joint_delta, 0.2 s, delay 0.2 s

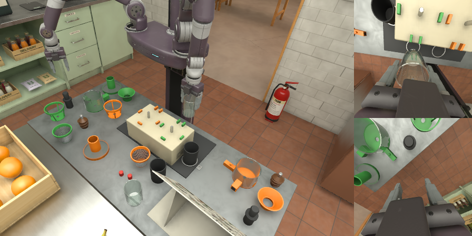R joints 27 48 20 80 0 32 -92, 459 -396 194, -1 0 -100, 90 -43 -1, 62. L joints 53 18 36 136 -5 -10 -46, 175 338 221, 1 0 -100, 5 -100 1, 71. Torso joints 856. Base. Camera 851 843 903, -55 -48 -68, -68 73 4

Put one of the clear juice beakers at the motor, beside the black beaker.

R500500500499499500501500 L516653589369546387453490 B500500500
